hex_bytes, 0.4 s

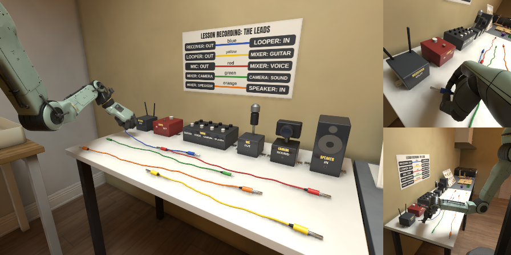R -351 327 1055, -4 92 40, 96 14 -25, 2, tips 23 39 129, 25 66 130, 8 54 76, -14 52 67. Base. Camera 375, 0 30 96, 100 1 0

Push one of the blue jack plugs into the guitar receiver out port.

8C17CA87674A853B44FED800800800800800800800800800800800800800800800
